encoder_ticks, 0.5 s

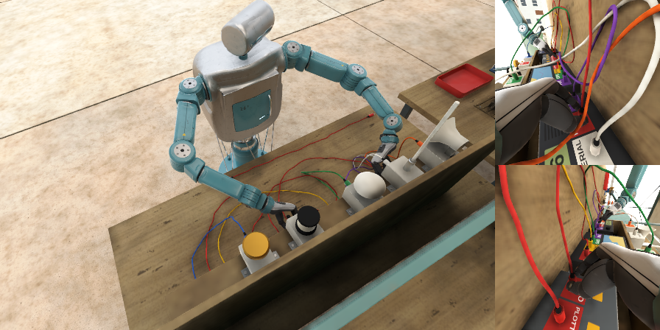R joints 93 35 -101 74 107 -15 -84, 705 -133 54, 76 1 -65, -2 100 0, 3, tips 16 33 124, 16 58 126, 7 45 63. L joints 78 48 -74 58 131 -40 -131, 707 325 55, 78 -2 -63, 3 100 0, 2, tips 16 -35 124, 16 -60 125, 6 -45 63. Torso joints 239. Base. Camera 975 -401 995, -54 22 -81, 47 88 -7
3101,2442,897,2886,3263,1876,1091,3,16,33,124,16,58,126,7,45,63,2934,2597,1205,2709,3543,1589,561,2,16,-35,124,16,-60,125,6,-45,63,239,0,0,2048

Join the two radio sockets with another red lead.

3089,2435,917,2865,3276,1865,1064,0,16,47,119,18,44,120,7,45,62,2936,2580,1211,2677,3546,1580,549,0,17,-50,119,18,-45,120,6,-45,63,239,0,0,2048
